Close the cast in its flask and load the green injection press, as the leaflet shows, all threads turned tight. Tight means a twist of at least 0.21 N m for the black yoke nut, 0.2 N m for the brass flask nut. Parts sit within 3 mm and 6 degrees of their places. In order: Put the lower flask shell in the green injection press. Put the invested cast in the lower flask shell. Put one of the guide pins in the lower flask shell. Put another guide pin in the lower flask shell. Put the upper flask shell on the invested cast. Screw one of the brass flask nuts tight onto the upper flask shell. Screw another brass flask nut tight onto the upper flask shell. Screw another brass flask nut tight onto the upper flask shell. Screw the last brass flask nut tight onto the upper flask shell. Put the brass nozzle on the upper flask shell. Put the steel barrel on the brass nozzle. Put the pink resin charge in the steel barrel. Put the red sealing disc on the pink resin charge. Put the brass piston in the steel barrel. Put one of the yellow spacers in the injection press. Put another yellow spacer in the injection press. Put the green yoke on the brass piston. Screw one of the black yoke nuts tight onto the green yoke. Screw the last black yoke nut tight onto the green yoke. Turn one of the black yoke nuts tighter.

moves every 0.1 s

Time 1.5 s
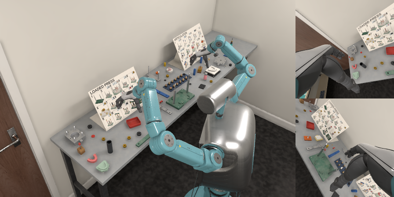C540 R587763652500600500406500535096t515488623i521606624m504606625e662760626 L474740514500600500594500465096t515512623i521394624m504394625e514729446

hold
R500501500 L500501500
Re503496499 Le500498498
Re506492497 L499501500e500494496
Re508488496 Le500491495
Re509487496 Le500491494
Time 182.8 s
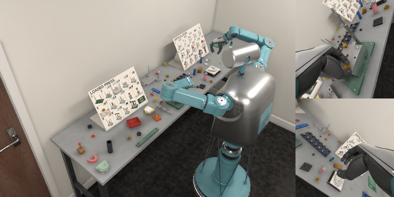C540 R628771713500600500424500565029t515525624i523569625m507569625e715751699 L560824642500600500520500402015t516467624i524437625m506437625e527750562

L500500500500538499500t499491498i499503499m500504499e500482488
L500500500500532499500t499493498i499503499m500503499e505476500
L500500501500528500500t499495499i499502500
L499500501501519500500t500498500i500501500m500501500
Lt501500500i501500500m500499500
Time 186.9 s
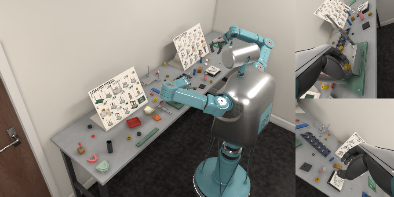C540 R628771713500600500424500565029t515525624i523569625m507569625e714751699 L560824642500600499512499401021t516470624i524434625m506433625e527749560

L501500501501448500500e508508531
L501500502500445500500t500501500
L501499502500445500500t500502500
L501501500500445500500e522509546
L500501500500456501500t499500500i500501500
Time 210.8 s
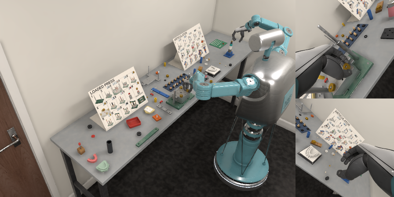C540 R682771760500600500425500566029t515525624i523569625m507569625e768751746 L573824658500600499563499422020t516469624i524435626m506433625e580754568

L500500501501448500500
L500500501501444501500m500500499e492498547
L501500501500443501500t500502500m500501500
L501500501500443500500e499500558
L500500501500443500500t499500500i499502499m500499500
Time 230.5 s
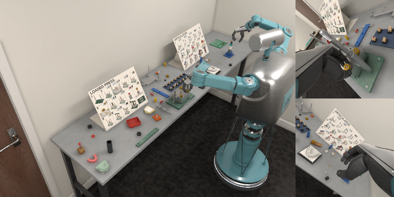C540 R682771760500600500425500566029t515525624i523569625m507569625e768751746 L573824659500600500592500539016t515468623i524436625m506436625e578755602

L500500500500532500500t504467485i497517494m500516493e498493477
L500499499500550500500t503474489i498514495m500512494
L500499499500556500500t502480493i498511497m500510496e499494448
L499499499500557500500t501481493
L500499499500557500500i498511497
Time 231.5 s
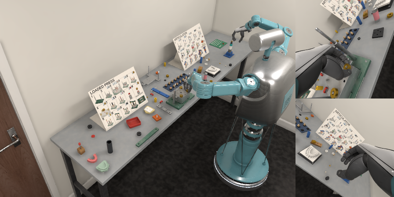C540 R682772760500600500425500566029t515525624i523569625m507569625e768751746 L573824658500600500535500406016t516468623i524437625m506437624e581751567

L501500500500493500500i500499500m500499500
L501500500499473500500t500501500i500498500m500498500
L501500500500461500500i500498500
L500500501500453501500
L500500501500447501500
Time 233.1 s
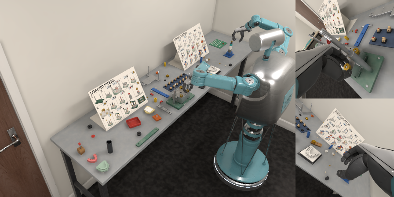C540 R682771760500600500425500566029t515525624i523569625m507569625e768751746 L573824659500600500592500539020t516470623i524434625m506435625e578754602

L500500500500520500500t499499501i500499500e498494484
L500500499501543499500i500503499m500502499
L500499498500554499500t500494498i499506498m500506498
L500500499500556500500t501487496i499509498m500510497e500498445
L500500500500557500500t502483495i499510498m500509497
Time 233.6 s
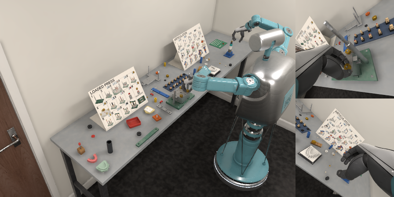C540 R682771760500600500425500566029t515525624i523569625m507569625e768751746 L573824658501600499596499471016t515468624i524436625m506438625e578752584

L500499500501556500500e508500451
L501500500501551500500t501485495
L501500500500546500500t501488496i499507498m500505498e506494476
L501500500500537500500t500494498i499504499m500503499
L500499501501522499500t500499500i500501500m500501500
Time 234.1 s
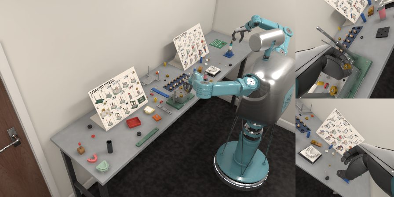C540 R682772760500600500425500566029t515525624i523569625m507569625e768751746 L573824658499600499540499408016t515468624i524436626m506438625e581751567

L501500500500504499500t500501500i500499500m500499500
L502500500499482500500t501501500i500498500
L502500501499467500500t501502500i500498500m500498500
L501500501500457500500t501502500i500498500m500499499
L500500501501449501500t500502500m500499499
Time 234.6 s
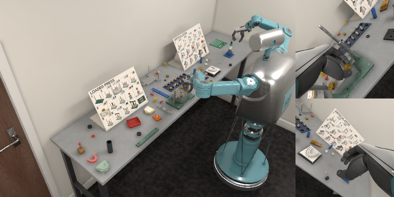C540 R682771760500600500425500566029t515525624i523569625m507569625e768751746 L574824658501600499567499426022t516471624i524434626m506434626e580752571

L500500501500444501500e492498547
L500500501500443501500
L499499501500442501500e499499557
L500499501500442501500
L501499501499454501500t500497501i499505500m500504501
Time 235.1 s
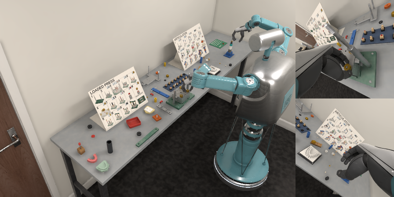C540 R682771760500600500425500566029t515525624i523569625m507569625e768751746 L573823658501600501598499519023t515472624i524433626m506434625e578752596

L501500501499475501500t500493499i499506499m500502500
L500500500500503500500t500499500i500503499m500501500
L500500499500531500500t500497499i500504499m500502499e498494477
L500500499500550500500t500494499i499505499m500504499
L500500499500556500500t501488497i499508498m500506498e500495450
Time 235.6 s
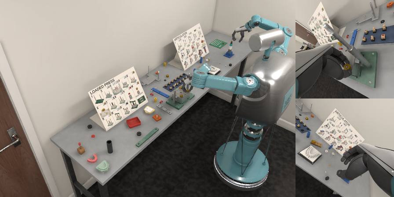C540 R682771760500600500425500566029t515525624i523569625m507569625e768751746 L573824658501600500600499501017t516468624i524436626m506436625e578752592

L500500499500557500500t501486496i499508498m500507498
L500500499500557500500t501489496i499507498m500505498
L500500500500553500500t500492497i499505498m500504498e507502455
L500500500500548500500t500494498i499504499m500503499e507496470
L500500500500543499500t500496499i499503499m500502499
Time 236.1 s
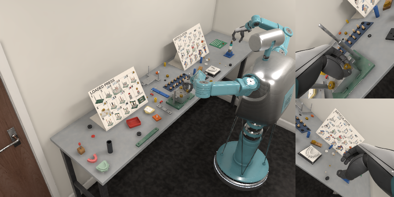C540 R682772760500600500425500566029t515525624i523569625m507569625e768751746 L573824658500600499557499418016t516467624i524437625m506437625e580752569

L500499500501530500500t500498500i500501500m500501500
L500499500501514500500t501500500i501500500m500501500
L501500500500493500500t500501500i500499500m500499500
L501500500500473500500i500498500m500498500
L501500501500461500500t500502500i499497500m500497500
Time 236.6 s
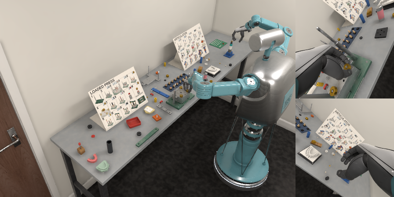C540 R682771760500600500425500566029t515525624i523569625m507569625e768751746 L573824658500600499549499413019t516469624i525435626m506435625e581752568

L500500501500453500500e493499529
L500500501500447500500i500499500
L500499502500444501500t500501500e494496553
L500499501500443501500t500502500
L500499501500443501500t499502500i499500500e500503554
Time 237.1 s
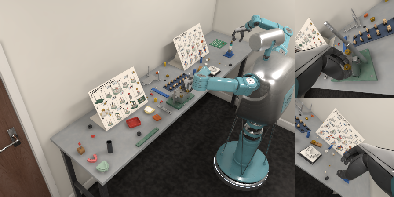C540 R682771760500600500425500566029t515525624i523569625m507569625e768751746 L573823658500600500599500488023t516471624i525433626m506433625e578751589

L501501501499446500500t499498500i499504500m500503500
L501501501499464500500t500497500i499503500m500501500
L500500500499487500500t501486497i499507498m500506498
L500500499500518500500t500500501i500502500m500501500e499493487
L500500499500542500500t500493498i499506498m500505498
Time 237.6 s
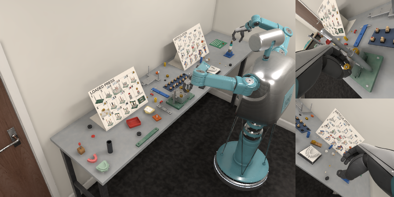C540 R682771760500600500425500566029t515525624i523569625m507569625e768751746 L573824659500600500596500529017t516468624i524436625m506436625e578753600

L500500499500554500500t501485495i499509497m500507497
L500500499500557500500e500499444
L500499499500557500500t500486495i499508498m500507498
L500499499500556500500t499487496e507501448
L500500499500552500500t499488496i499507498m500506498
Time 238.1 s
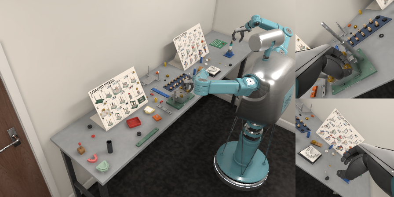C540 R682771760500600500425500566029t515525624i523569625m507569625e768752746 L573824658500600499577499436015t518467624i524437625m506437625e579752574

Re501500500 L500500499500546499500t498489496m500505498e507493475
L499500499501537499500t498494498i499505499m500503499
L498499500501523500500t498500500i500501500m500501500
L499499500501510500500t498501500i500499500m501500500
Lt499502500i500498500m500499500
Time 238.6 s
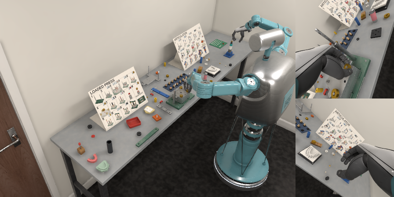C540 R682771760500600500425500566029t515525624i523569625m507569625e768751746 L573824658500600500532500405017t519468624i524437626m506436625e581750567

Lt499502500i500498500m500498500
Li500498500
Lm500499500
hold
Lt500502500i500498500m500498500
Lt499503500i500497500
Lt498504500
hold
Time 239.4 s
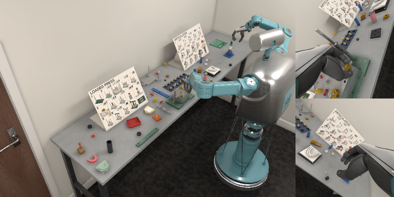C540 R682771760500600500425500566029t515525624i523569625m507569625e768751746 L573823658500600500532500405026t517473624i524432626m506432625e581750567

L500493500m501499500e501501498
L500484500500501500500t499503501i500499500m501498500e501502493
L507471497500503500500t499504501i500497500m500496500e504499489
L517461495500505500500m500497500
L528458498500506500500
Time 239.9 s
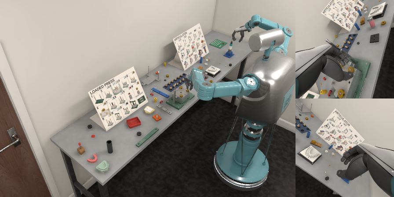C540 R682771760500600500425500566029t515525624i523569625m507569625e768751746 L576812657500600500528500404033t516477625i524429626m506429625e583749562

L535462505500507500500
L540469513500508500500
L542476520499508499500e497478522
L544483525499507499500e496477533
L544489529500507500500e497478540
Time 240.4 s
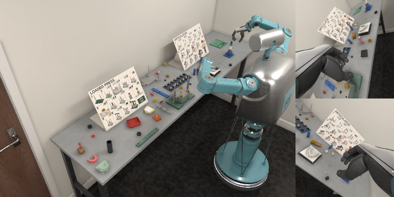C540 R682771760500600500425500566029t515525624i523569625m507569625e768752746 L597797664500600499515499401034t516478625i524428626m507428625e583740571

L543495532501508500500e498483545
L541500534501508499500e501485550
L539506536500507499500
L537510538500507500500
L535515538500507500500
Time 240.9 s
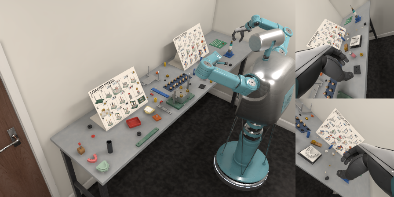C540 R682771760500600500425500566029t515525624i523569625m507569625e768751746 L618798683500600499502499400035t516478625i524428626m507428625e583733597

L532519538501508500500e508506551
L528525538501508499500e510512549
L523530537501507499500e510518545
Re501500500 L515536535501507500500e509525540
L508540533501507500500e509528534
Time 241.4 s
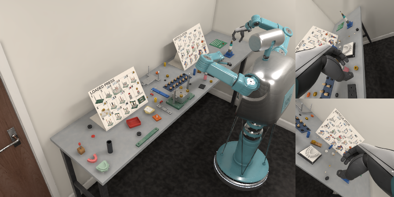C540 R682771760500600500425500566029t515525624i523569625m507569625e768751746 L632812703500600499488499401035t516478625i524428626m507428625e588740623

L500541526501507500500
L494539519501506500500
L493530511501504500500
L495521505
L498511501
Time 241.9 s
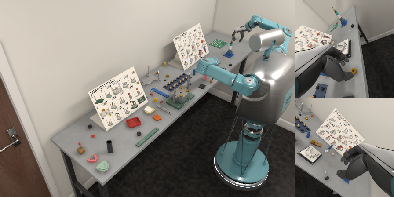C540 R682771760500600500425500566029t515525624i523569625m507569625e768751746 L631829712501600500480500402035t516478625i524428626m507428625e590753631

hold
hold
hold
L498511502
L497521504
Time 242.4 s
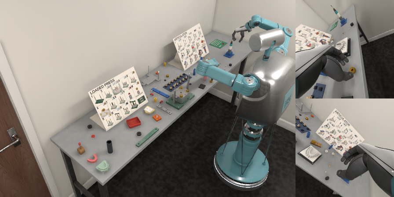C540 R682771760500600500425500566029t515525624i523569625m507569625e768751746 L630833712501600500480500402035t516478625i524428626m507428625e590755631

L497524503499500501500e503513506
L498521501e503511505
L500515500e501509502
L500509500e500507500
L500504500e500503500
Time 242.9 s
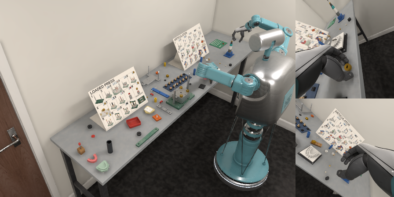C540 R682771760500600500425500566029t515525624i523569625m507569625e768752746 L630841713500600499480499402035t516478625i524428626m507428625e591761633

Le500501500
hold
Lt500495500i500504500m500503500
Lt500493500i500506500m500505500
Lt500493500i500506500m500505500
Lt500494500i499506500m500505500
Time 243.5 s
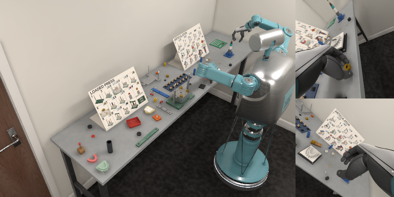C540 R682771760500600500425500566029t515525624i523569625m507569625e768752746 L630841713500600499480499402024t516472625i524433626m507433625e591761633

Lt499495500i499506500m500505500
Lt499495500i500506500m500505500
Lt500499499i500501499m500505500
Lt501493498i500503499m500501499
Lt502488496i499505498m500503498
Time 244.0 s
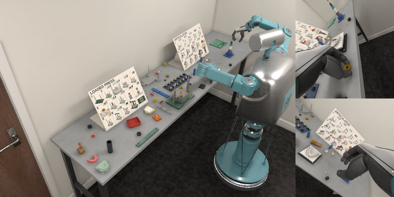C540 R682771760500600500425500566029t515525624i523569625m507569625e768752746 L630841713500600499480499402018t515470625i524437626m507437626e591761633

Lt502485496i499506498m500504498
Lt501489497m500504498
hold
Lm499504498
hold
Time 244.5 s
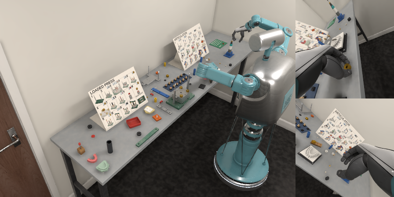C540 R682771760500600500425500566029t515525624i523569625m507569625e768752746 L630842713500600499480499402016t515468624i524437625m507437625e591761633

hold
L501491499500499500500
L502481496501496500500
L503468489501491500500t501489497
L501458481500486500500e492474484
